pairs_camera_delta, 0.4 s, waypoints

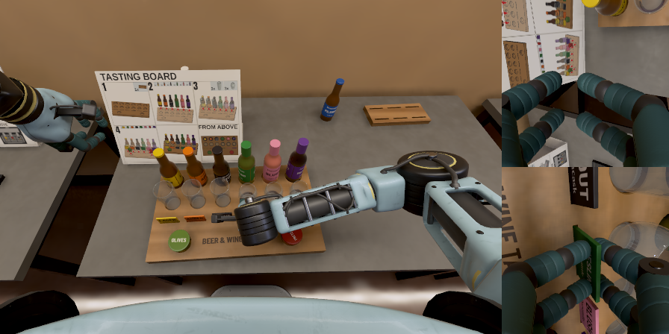R -3 134 608, -5 16 99, -2 -99 16, 0, tips 18 -3 128, 19 11 133, -19 12 133, -19 -1 126. L -329 -66 451, 0 17 99, 0 99 -17, 12, tips 19 1 128, 19 -27 131, -19 -27 131, -19 0 125. Base. Head 0 57. Camera 1469, 0 -54 -84

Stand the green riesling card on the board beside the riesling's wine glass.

R: position x=-1 y=+6 z=+9 rotation rx=-0.1 ry=+1.9 rz=-1.2 thumb thumb_x=+0 thumb_y=+9 thumb_z=-5 index index_x=+0 index_y=-16 index_z=-7 middle middle_x=+0 middle_y=-12 middle_z=-4 ring ring_x=+0 ring_y=+10 ring_z=-5 | L: position x=+0 y=+0 z=+0 grip=+1 thumb thumb_x=-1 thumb_y=+1 thumb_z=+0 index index_x=+0 index_y=+0 index_z=+0 middle middle_x=+0 middle_y=+0 middle_z=+0 ring ring_x=+0 ring_y=+0 ring_z=+0 | base forward=+0 left=+0 turn_left=+0.0 | head pan=+0.1 tilt=+0.0
